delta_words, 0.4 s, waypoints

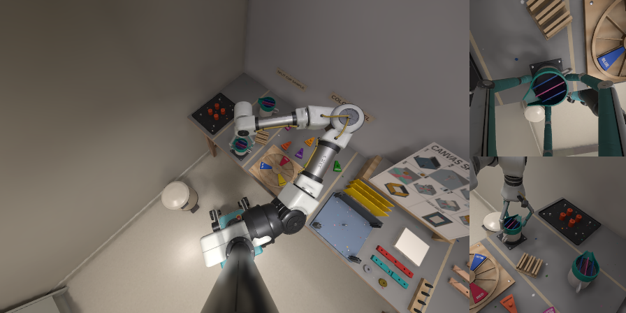R 35 848 404, 0 100 -3, 8 -3 -100, 81, tips 0 -44 198, 42 26 199, -40 24 199. Base. Camera 1783, 0 93 36, 100 0 0

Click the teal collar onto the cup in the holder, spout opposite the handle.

R up 56 open 32t500483501i512506500m486507500
